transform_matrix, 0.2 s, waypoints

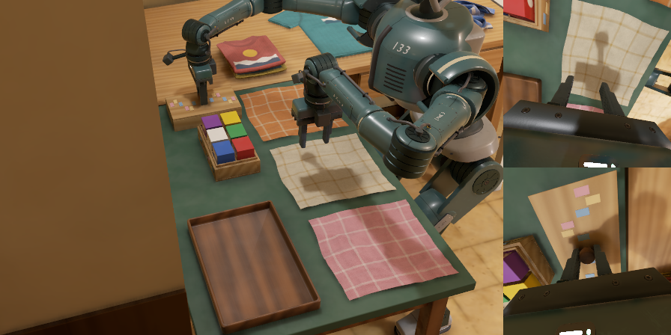R 556 -265 58, 0 -1 -100, 0 -100 1, 26. L 360 117 129, 1 -8 -100, -100 0 -1, 49. Base. Camera 834 1271 1062, -20 -75 -63, -96 29 -3
right matrix: 1.000 0.002 -0.003 0.556 0.002 -1.000 -0.006 -0.265 -0.004 0.006 -1.000 0.058; gripper: 0.026
left matrix: 0.001 -1.000 0.012 0.360 -0.997 -0.002 -0.082 0.117 0.082 -0.012 -0.997 0.129; gripper: 0.049
base: 0.000 0.000 0.000

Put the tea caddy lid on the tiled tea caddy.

right matrix: 1.000 0.001 0.005 0.556 0.001 -1.000 -0.003 -0.265 0.005 0.003 -1.000 0.059; gripper: 0.019
left matrix: 0.002 -1.000 0.013 0.360 -0.996 -0.003 -0.085 0.116 0.085 -0.013 -0.996 0.129; gripper: 0.050
base: -0.001 0.000 0.000
